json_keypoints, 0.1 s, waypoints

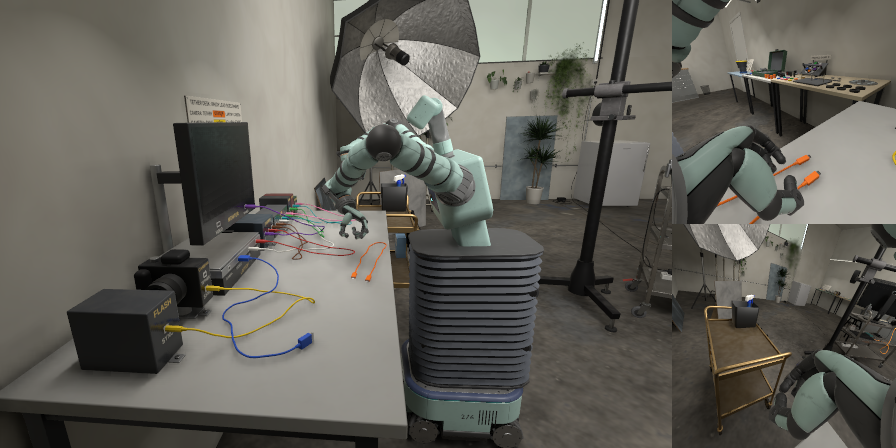R 444 -408 140, 29 -40 -87, -82 -58 0, 0, tips 14 32 90, 15 48 92, 5 36 62. L 423 351 91, 22 62 -75, 95 -32 1, 10, tips 14 -23 90, 14 -55 92, 5 -36 62. Base. Camera 361 1356 423, 10 -96 -27, -99 -10 -2
{"right": {"points": [409.1, -360.1, 244.8, 451.7, -402.6, 140.5, 435.4, -414.2, 140.5], "thumb": [14.3, 31.6, 90.1], "index": [15.3, 47.7, 92.2], "middle": [5.2, 36.3, 62.3]}, "left": {"points": [397.1, 275.9, 180.6, 437.3, 346.0, 90.7, 408.9, 355.7, 90.5], "thumb": [14.1, -23.3, 90.3], "index": [14.5, -55.3, 91.9], "middle": [5.5, -36.5, 62.1]}, "base": [0.0, 0.0, 0.000]}

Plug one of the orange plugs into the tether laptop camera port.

{"right": {"points": [409.3, -359.6, 244.8, 452.1, -402.1, 140.5, 435.4, -413.8, 140.5], "thumb": [15.0, 31.8, 90.8], "index": [15.2, 47.4, 92.2], "middle": [5.0, 36.4, 62.3]}, "left": {"points": [389.9, 281.8, 164.0, 424.1, 355.4, 74.3, 394.5, 362.8, 74.3], "thumb": [13.8, -23.5, 90.1], "index": [14.8, -55.4, 91.0], "middle": [5.5, -36.7, 61.0]}, "base": [0.3, 0.0, 0.000]}
